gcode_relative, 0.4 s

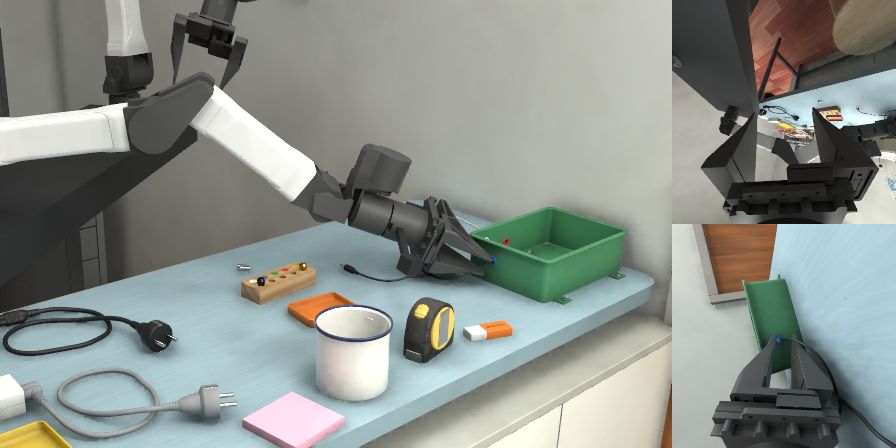R 782 -139 35, 91 25 -34, -37 8 -93, 23. L 274 120 216, -8 -63 -77, 93 23 -28, 75. Camera 778 -1341 514, -16 93 -34, 98 18 2

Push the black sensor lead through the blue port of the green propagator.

T1 G91 G1 X0.9 Y0.8 Z2.2 A-0.1 B-0.5 C0.3 S22.3
